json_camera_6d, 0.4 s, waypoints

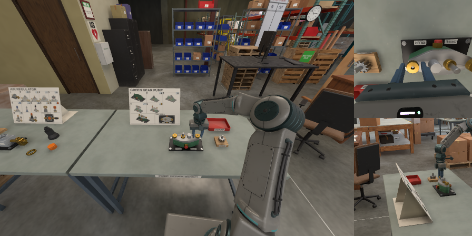R 135 116 779, 2 80 60, -100 4 -1, 41. Camera 647, 0 -80 -60
{"arm": {"position": [0.135, 0.116, 0.779], "rotation": [0.031, 0.604, -0.797, -0.999, 0.037, -0.011], "gripper": 0.041}}

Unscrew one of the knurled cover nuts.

{"arm": {"position": [0.134, 0.116, 0.778], "rotation": [-0.729, 0.432, -0.531, -0.684, -0.427, 0.591], "gripper": 0.041}}
